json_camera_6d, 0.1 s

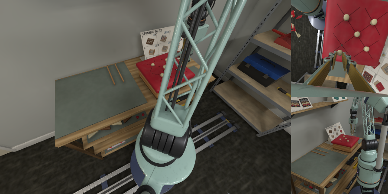R 271 -254 774, 2 58 82, -49 -71 51, 24. Base. Head -58 54. Camera 687, 0 -59 -81
{"arm": {"position": [0.271, -0.254, 0.774], "rotation": [-0.872, 0.411, -0.264, -0.488, -0.707, 0.512], "gripper": 0.024}, "base": [0.000, 0.000, 0.000], "head": [-1.012, 0.944]}

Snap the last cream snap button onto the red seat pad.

{"arm": {"position": [0.247, -0.244, 0.778], "rotation": [-0.872, 0.396, -0.287, -0.489, -0.708, 0.509], "gripper": 0.015}, "base": [0.000, 0.000, 0.000], "head": [-1.011, 0.944]}
